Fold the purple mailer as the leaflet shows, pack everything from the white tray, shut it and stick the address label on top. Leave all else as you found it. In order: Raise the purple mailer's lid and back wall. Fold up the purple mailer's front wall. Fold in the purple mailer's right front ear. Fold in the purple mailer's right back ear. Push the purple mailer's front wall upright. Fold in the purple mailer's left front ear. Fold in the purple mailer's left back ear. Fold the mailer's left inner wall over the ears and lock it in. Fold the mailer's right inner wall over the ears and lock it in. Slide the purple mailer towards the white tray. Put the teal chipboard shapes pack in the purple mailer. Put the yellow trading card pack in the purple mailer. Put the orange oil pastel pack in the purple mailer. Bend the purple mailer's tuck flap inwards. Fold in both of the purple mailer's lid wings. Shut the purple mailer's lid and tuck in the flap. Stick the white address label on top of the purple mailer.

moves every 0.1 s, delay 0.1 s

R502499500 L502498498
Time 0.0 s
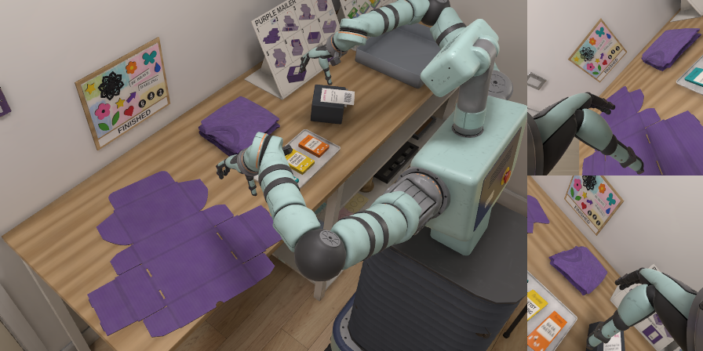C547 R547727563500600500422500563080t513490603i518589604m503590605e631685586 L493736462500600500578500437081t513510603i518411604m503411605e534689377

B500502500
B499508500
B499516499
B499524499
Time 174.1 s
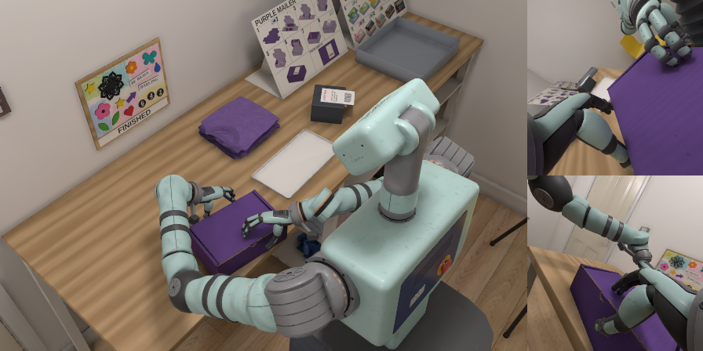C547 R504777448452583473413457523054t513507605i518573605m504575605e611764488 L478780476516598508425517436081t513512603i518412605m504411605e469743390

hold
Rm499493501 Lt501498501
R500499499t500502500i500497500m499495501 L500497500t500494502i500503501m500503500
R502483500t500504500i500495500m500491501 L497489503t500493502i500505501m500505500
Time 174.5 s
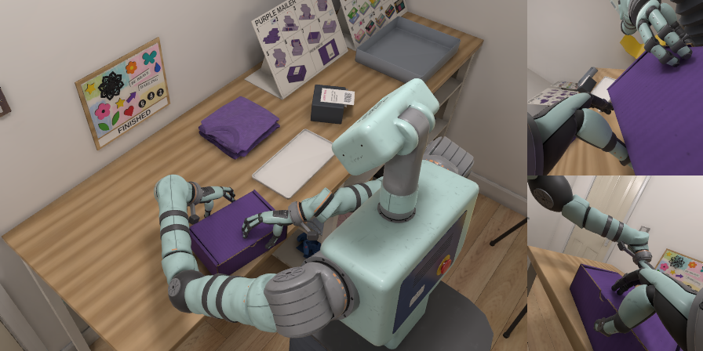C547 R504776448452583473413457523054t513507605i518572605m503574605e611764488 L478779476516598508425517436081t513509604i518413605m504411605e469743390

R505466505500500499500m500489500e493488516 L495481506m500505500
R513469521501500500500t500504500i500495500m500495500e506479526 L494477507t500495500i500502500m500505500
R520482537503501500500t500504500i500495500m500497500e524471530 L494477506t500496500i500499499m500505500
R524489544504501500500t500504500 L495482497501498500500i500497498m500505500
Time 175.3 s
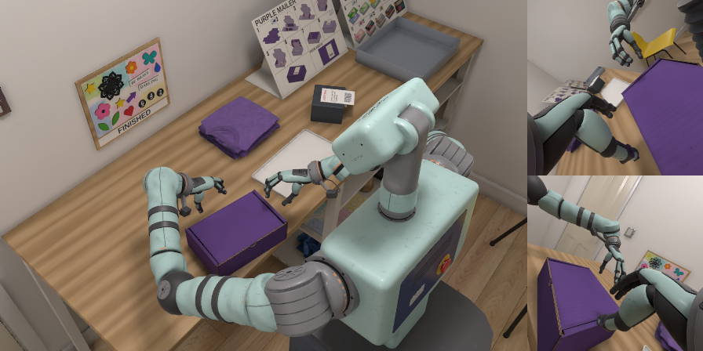C547 R520762478452586481413456522032t513517604i518561605m503562605e630738507 L471766472515598512430519432067t513498605i517414605m504423605e464739383

R523490545504501500500t500498500i500502500m500502500 L492491478501495499500m500505500
R523490545503501500500 L493491478501495499500t500496500m500505500
R523491544503501500500 L493491478502495499500m500505500
R525494543504501500500 L493491477502495499500t499497500m500505500
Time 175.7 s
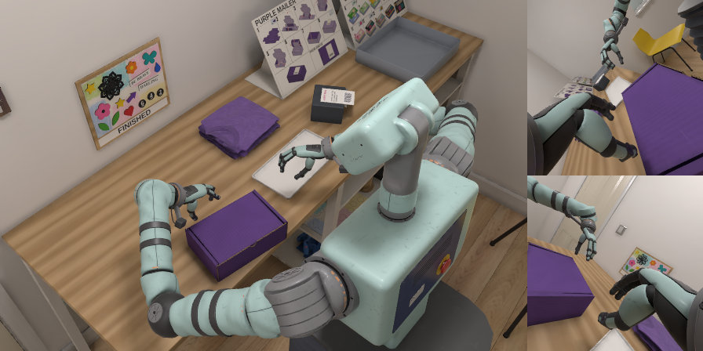C547 R529758498452586486413455520035t513516604i518563605m503564605e643718510 L468763463515598516436522427060t513494605i517413605m504429605e461740371

R527496542505501500500 L492491477502495499500t499497500m500505500
R528496541505501500500 L492492478502495499500t500497500m500505500
R528497542505501500500 L492491478501495498500t500497500m500505500
R528497542505501500500 L492491477501495499500t500497500m500505500
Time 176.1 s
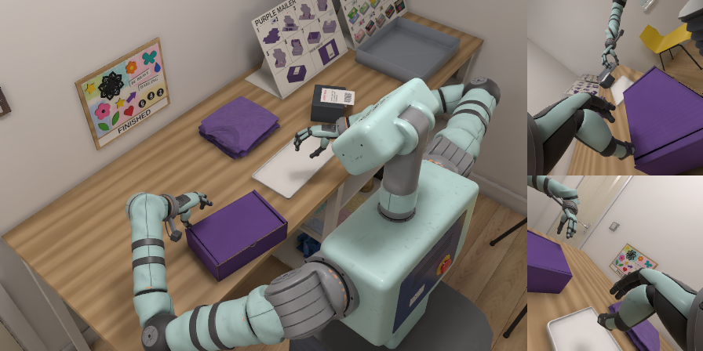C547 R541757518451587493414453518036t513515604i518563605m503564605e649699509 L464759453515597520442525422055t513491605i517413605m504435605e460740360

R528496542505501500500 L493491477502495499500t500497500m500505500
R528496542504502500500 L493491478502495499500t500497500m500505500
R528497542504502499500 L492491478502495499500t500497500m499505500
R528497541505501499500 L492492477501495499500t500497500m499505500
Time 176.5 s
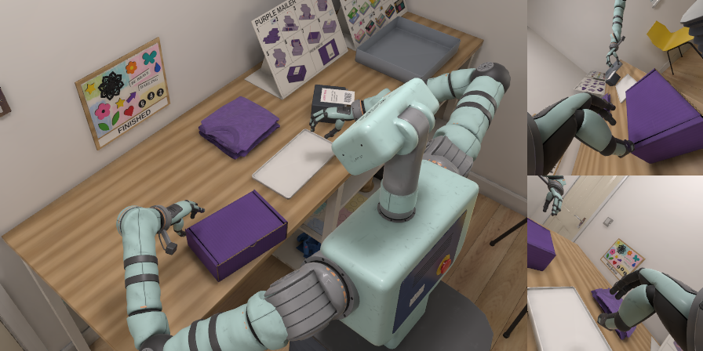C547 R554756538451587499414452517036t513515604i518563605m503564605e649690507 L461756444515596524449528419049t513488605i517413605m504441605e460739348

R528497541505501500500 L493492477501495499500t500497500m500505500
R528497542505501500500 L493491478502495499500t500497500m500505500
R526497539505501500500 L493491480502495499500t500497500m500505500
R516498523 L496494487t500497500m500505500
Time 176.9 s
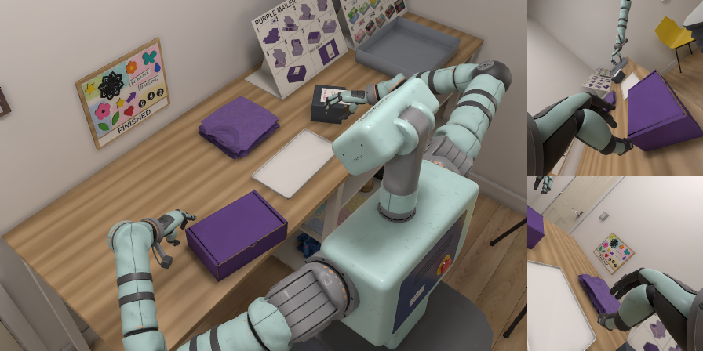C547 R566755556451587506414451514036t513515604i518563605m503564605e649690508 L458752434514595528456531416042t513485605i517413605m503447605e462737338

R505498507 Lt500496500m500505500
Lt500496500m500505500
Lt500496500m500505500
L500499499t500496500m500505500
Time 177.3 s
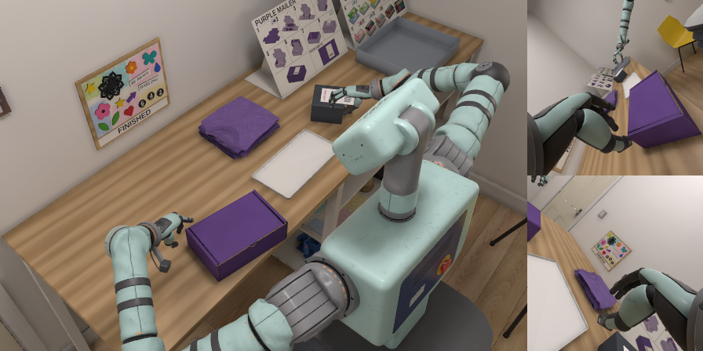C547 R567755559451587507414451514036t513515604i518563605m503564605e649690508 L457752433514595528457531415035t513481605i517413605m503453605e462737337

Lt500496500m500505500
L500499498t500495500m500504500
R500498498 L499499498t500495500
hold
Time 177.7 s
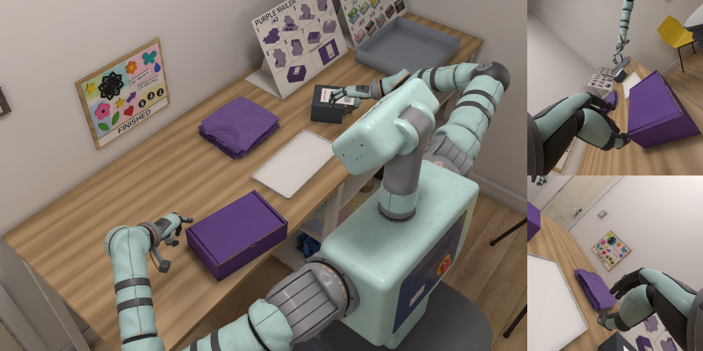C547 R567755558451587507414451514036t513515604i518563605m503564605e649690508 L457752433514595528457531415028t513476605i517413605m503458605e462737337

Lt500495500
Lt500495500
Lt500495500
Lt500495500
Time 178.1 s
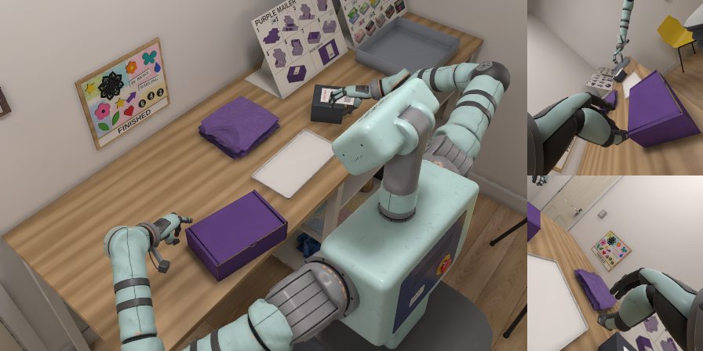C547 R567755558451587507414451514036t513515604i518563605m503564605e649690508 L457752433514595528457531415023t513471605i517413605m503458605e462737337

Lt500495500
Lt500495500
Lt500497499
Lt501484493i500512503m501505497 B500498500
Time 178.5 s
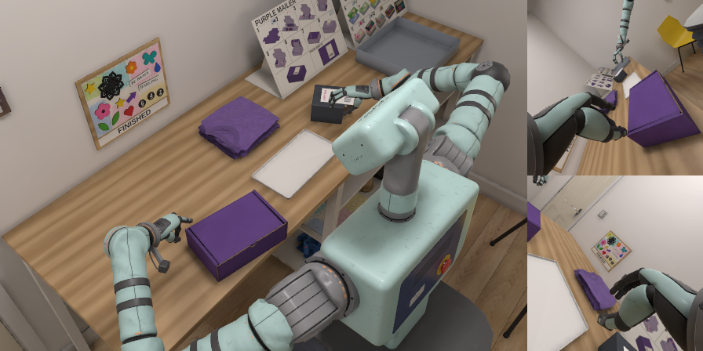C547 R567755558451587507414451514036t513515604i518563605m503564605e649690508 L457752433514595528457531415018t513466605i517413605m503458605e462737337

Lt499497500i500504501m500501500 B501489500
Li500503500 B502475500
Li500498498 B502462500
Li500497498m500499500 B502451500
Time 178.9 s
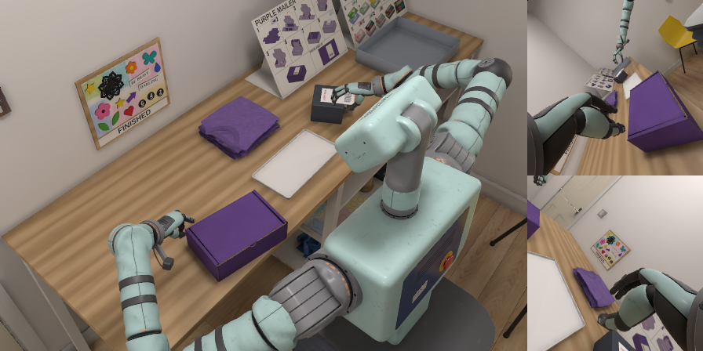C547 R572754565452587507414451514036t513515604i518563605m503564605e655690515 L462753439514595528457532416009t513462605i517421607m503459605e468737345

B503444500
B504441501
Lt499499499i501494499m500501500 B504442501
Lt499502500i501493498m500501500 B503447500
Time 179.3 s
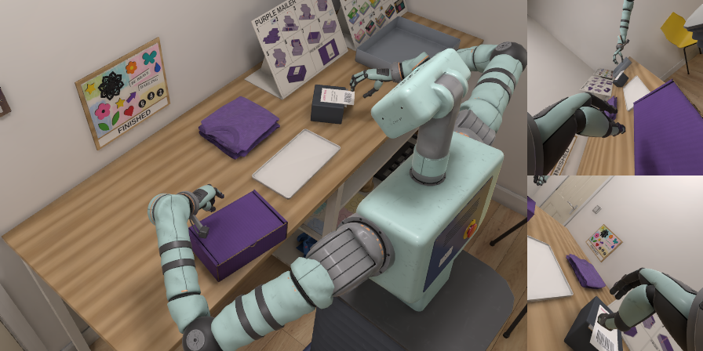C547 R590755586451587506414451514036t513515604i518563605m503564605e671690535 L480752460514595527457531415009t514461605i517420607m504458605e485737363

Lt499502500i500497498m500501500 B502455500
L499499496i500501499m500499500 B502467500
Li500504500m500499500 B501481500
Li500505500
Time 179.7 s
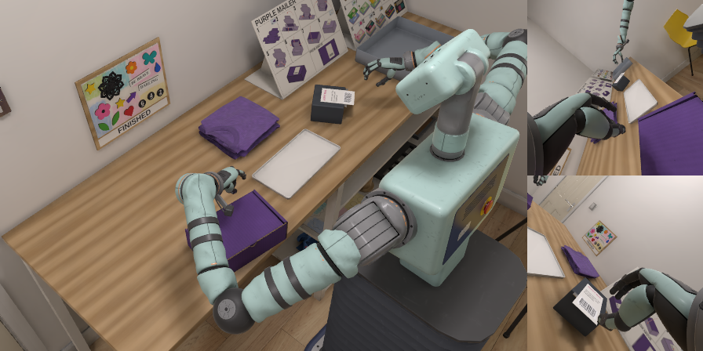C547 R600756598451587506414451514036t513515604i518563605m503564605e681690546 L490752472513595527457530415011t513462604i518418605m503458605e495737375

Li500505500
R498497496 Li500505500
Li500505500
Li500505500
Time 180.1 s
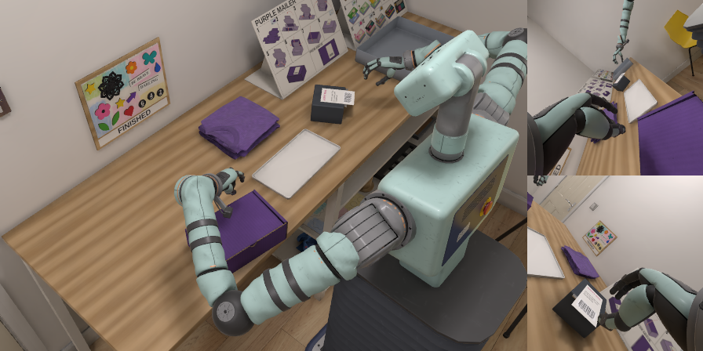C547 R598755596451587507414451514036t513515604i518563605m503564605e681690546 L489752471514595528457531415008t513462604i518424605m503458605e495737375

Li500505500
Li500505500
Li500505500
Li500505500
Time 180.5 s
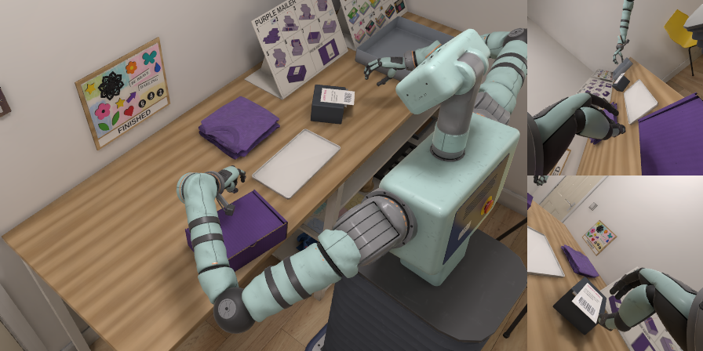C547 R599755597451587507414451514036t513515604i518563605m503564605e681690546 L490752472514595528457531415005t514462604i518430605m503458605e495737375

Li500505500
Li500505500
R500502499501500503500 Li500505500
R498511499502500510500 Li500505500
